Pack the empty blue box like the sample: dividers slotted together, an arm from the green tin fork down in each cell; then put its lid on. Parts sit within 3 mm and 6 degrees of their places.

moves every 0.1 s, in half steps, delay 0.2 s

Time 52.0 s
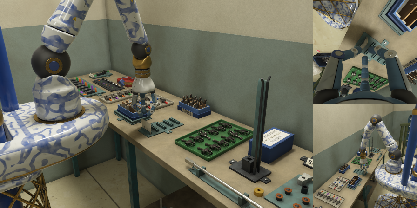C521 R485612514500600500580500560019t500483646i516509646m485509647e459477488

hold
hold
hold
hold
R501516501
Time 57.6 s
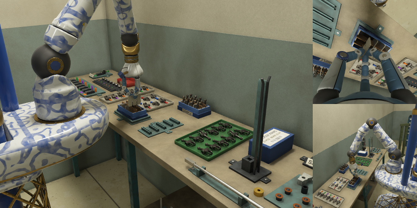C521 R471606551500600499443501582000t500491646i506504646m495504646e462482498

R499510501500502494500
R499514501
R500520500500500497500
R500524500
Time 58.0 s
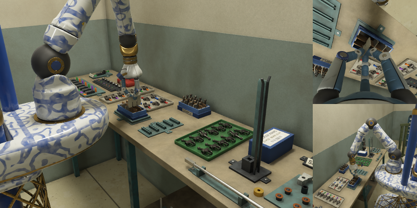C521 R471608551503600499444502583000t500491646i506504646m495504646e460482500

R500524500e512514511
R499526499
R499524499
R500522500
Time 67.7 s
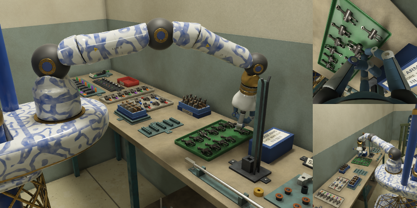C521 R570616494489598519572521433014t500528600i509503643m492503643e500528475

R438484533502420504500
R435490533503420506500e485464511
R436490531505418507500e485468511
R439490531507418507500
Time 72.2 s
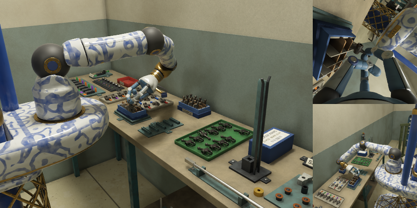C521 R470610543432551447461414468014t500527600i509503644m492503643e493542506

R500510506
R499510507
R499510507
R499510504
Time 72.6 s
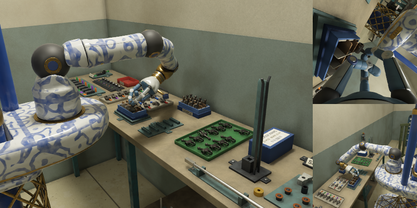C521 R470613544432551447460414468014t500526601i509503644m492503643e492544508

R500510500
R501512499
R506510500
R507508501
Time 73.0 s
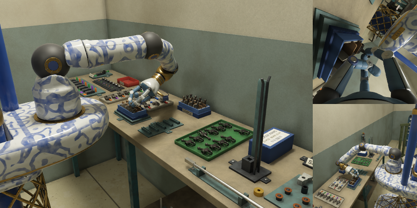C521 R470615545432551447460414468014t500526600i509503644m492503643e492546509

R509508502
R509508502
hold
hold
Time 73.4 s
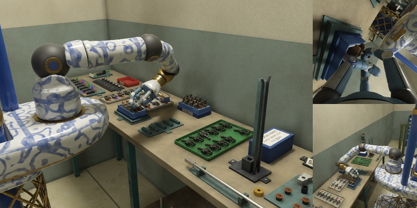C521 R472617545432551447461414468014t500526600i509503644m492503643e491548510

hold
R501500501
hold
hold
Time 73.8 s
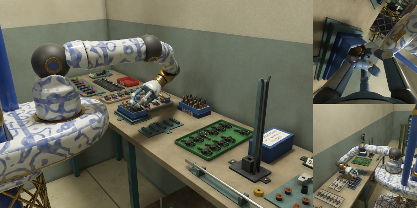C521 R472617545432551447460414468014t500526600i509503644m491503643e491548510

Rt500500499i502501500m498501500
hold
Rt500500498
Ri502502500m498502500
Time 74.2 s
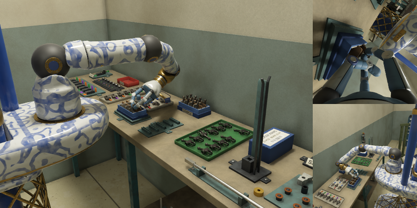C521 R472617545432551447460414468016t500527600i510504644m490503644e491548510

Rt500501499
Rt500501501i502501500m498501500
Rt500501500i502502500m498502500
Rt500499500i502502502m498502502
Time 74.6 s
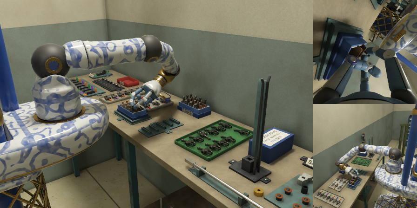C521 R472617545432551447460414468019t500527599i512506644m488505644e491548510

Rt500499500i500501501m500502501
Ri499500500
Rt500500499i499500500m501500500
Ri499500501m501500501
R500496500501500499500t500501502i500501502m499501502
R507486504505500494500
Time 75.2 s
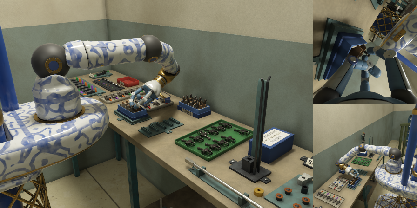C521 R472617545432551447460414468021t500527598i513507645m487507645e491548510

R513472506509500487500t500501503
R517460505513502477500t500501502
R521454500513506468500t500501502
R542464490505514462500
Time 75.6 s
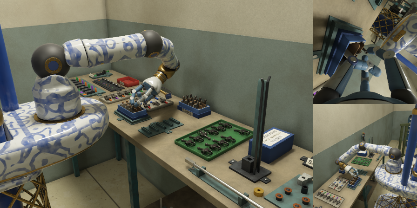C521 R475612546438560451452420463023t500528601i513508647m486508647e493539507

R566480484498524455500
R584492479491534454500
R591500477489538455500e502468472
R592504476489542455500
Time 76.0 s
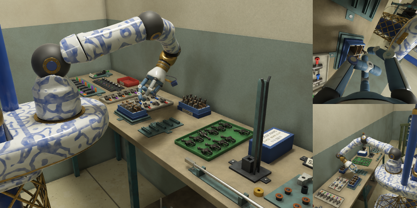C521 R488608544452578459425440473024t500529602i513508647m486508647e493525500

R592504476492542455500
R592502476494544456500
R592504476498544458500
R592504476500546459500
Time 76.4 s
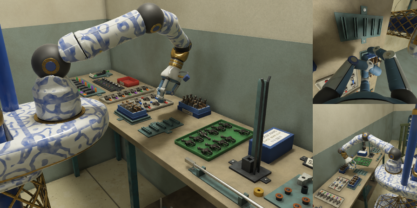C521 R508609539467589467406466504024t500529602i513508647m486508647e493520495

R591504475501546460500
R592504476504548460500
R592504476507550463500
R592504476508550464500
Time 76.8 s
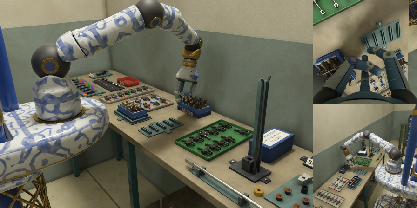C521 R528610535484596477407493537024t500529603i513508647m486508647e493516491

R592504476510550466500
R590506476514548467500
R584510476514546470500
R567524480512536475500
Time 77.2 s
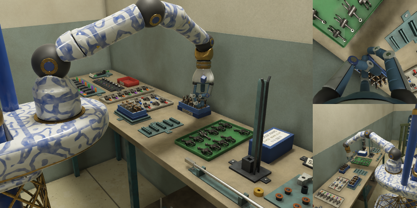C521 R548611530501599487427510568024t500529602i513508647m486508647e494515487

R546540485509524484500
R525542490505512491500
R508534494
R500518500
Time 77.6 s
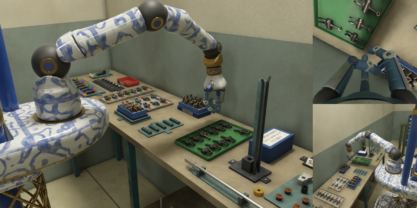C521 R560618527511599492444513582024t500529603i513508647m486508647e496519486

hold
R500502500
hold
hold
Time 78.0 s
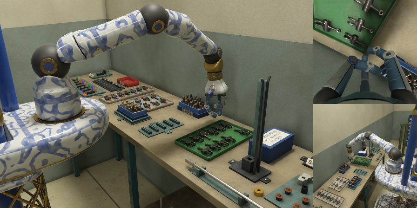C521 R560620527512599492444513582024t500529602i513508647m486508647e496521486

hold
hold
R504508490e507510490
R508520480
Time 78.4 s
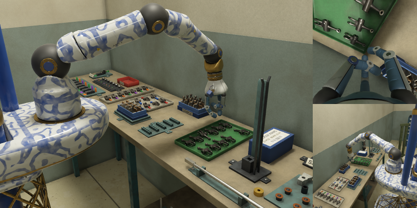C521 R560621527512599492444513582024t500529602i513508647m486508647e496521486

R512528475500502500500
R512528478
R506526484
R504522493
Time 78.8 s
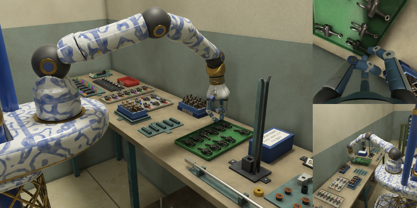C521 R562626522511599492445513582024t500529602i513508647m486508647e498525484

R500514497
Ri502501501
Ri503502502
Ri505502503m498501501
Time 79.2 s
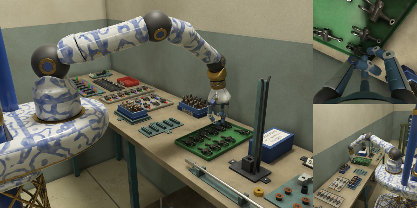C521 R562628521512599492445513582022t500529602i512507645m487507646e499526483

Ri493495499m508495499
Rt500500499i485491491m515491491
Rt500499498i486492491m514492491
Ri490497493m508497494
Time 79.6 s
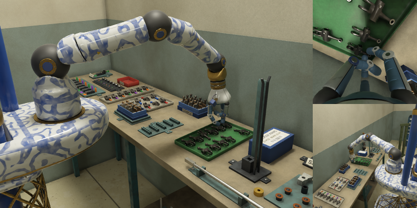C521 R562628521512599493445513582015t500529602i508503645m491504645e499526483

Ri490501495m508501496
hold
Rt500500501
Rt500501502
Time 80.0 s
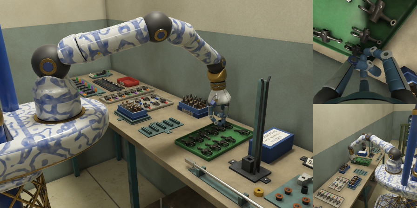C521 R562629521512599492445513582013t500528601i507501643m491501643e499526483

hold
hold
hold
hold
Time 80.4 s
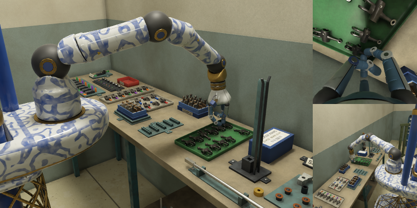C521 R562629521512599492445513582014t500529603i507502643m491502643e499526483

R501482501
R499462501
R493440502499496504500
R480430504498490509500
R451440512494476516500
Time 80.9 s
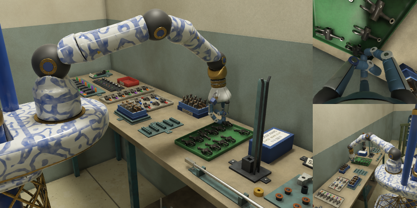C521 R562624521512599492444513582014t500529602i507502643m491502643e498522483

R420456522491464527500
R404470528489456536500
R397480530492452539500
R392484529495450541500
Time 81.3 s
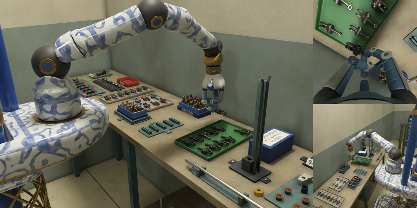C521 R550612525499599489428507569014t500529603i507502643m491503644e495515483

R391484528496450543500
R392486529501452544500
R391488530504452547500e506520511
R391486530506454546500e508524510
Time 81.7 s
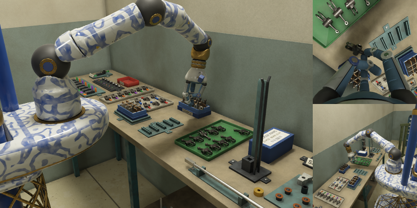C521 R526608530477595480409486539014t500529602i507502643m491503644e494514486

R391486530509456546500
R391486530513458548500
R391486530515458549500
R391486528518460549500
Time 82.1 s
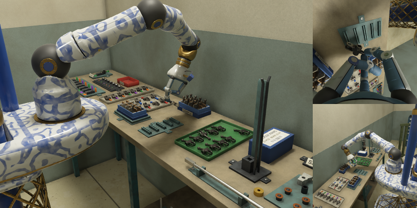C521 R503605536456586474411456507014t500529602i507502643m491503644e495518488

R392486529519462550500
R392488529524466551500
R395490529525470550500
R410500524520476546500
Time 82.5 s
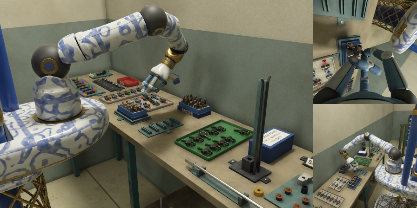C521 R480602542437570468434429476014t500529603i507502643m491503644e496525491

R431512519513482539500
R459524512505490527500
R483530504499496516500
R497522500496500507500
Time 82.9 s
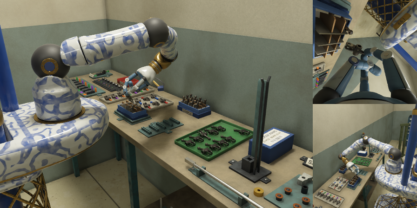C521 R463602546424553464462418457014t500529602i507502643m491503644e497536496

hold
hold
hold
hold
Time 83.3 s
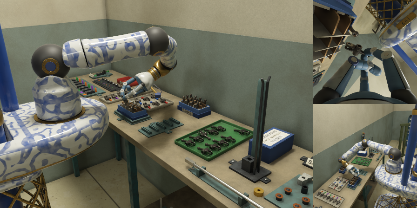C521 R462606546421549463467415459014t500529603i507502643m491503644e497540497

hold
R503506500501504501500t500498502i494500498m505500498
R504512501500506503500t500498501i494500497
R509520505
R510522509500502500500t500500499
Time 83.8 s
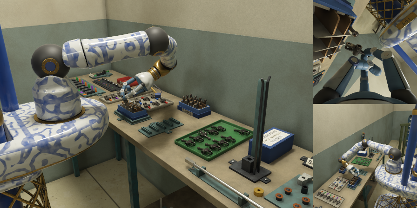C521 R462607546420549464466415459014t500528603i507502643m490503644e498541497

R515514513t500500498
R519506512i496500498m504500498
R515506508
R507508501
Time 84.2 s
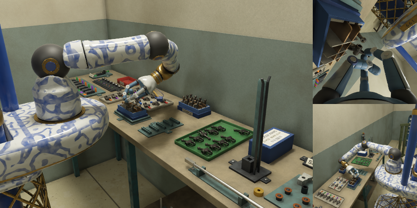C521 R465610548420548465466415460014t500527602i507502643m490503644e497545499

R504508496
R503510497499500499500
R501510501490500493500
R499510507484500488500
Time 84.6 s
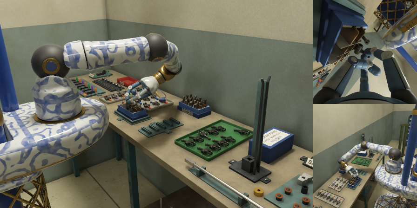C521 R466612549420548465466415460014t500527602i507502643m490503644e496546500

R498510511481500485500
R498512509480500487500
R500512506487500491500
R504512504
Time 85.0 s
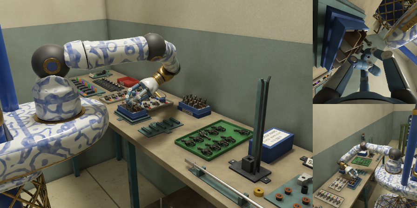C521 R466614550424550460459414470014t500527601i507502643m490503644e493546506

R509510505
R507510507
hold
hold
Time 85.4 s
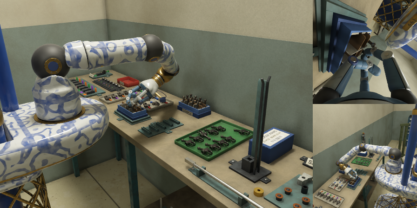C521 R467617551425551458457414473014t500527602i507502643m490503644e492548509

hold
Rt500500499i502501500m498501500
hold
Rt500500499
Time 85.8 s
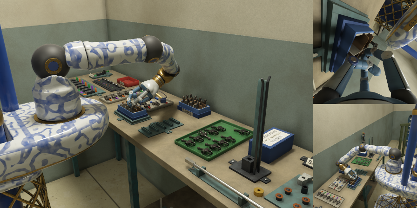C521 R468617551425551458457414473015t500527601i508503643m489503644e492549509

Rt500500499i502502500m498502500
Rt500500499
Ri502501500m498501500
Ri502501500m498501500
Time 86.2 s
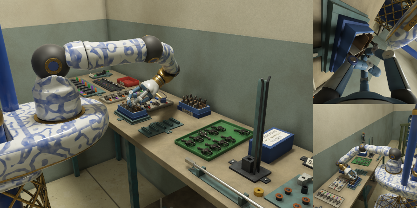C521 R468617551425551458457414473019t500527600i510504643m487505644e492549509

Ri503501500
Rt500499500i503502501m498501500
Ri503502501m498501500
Rt500499499m499501500
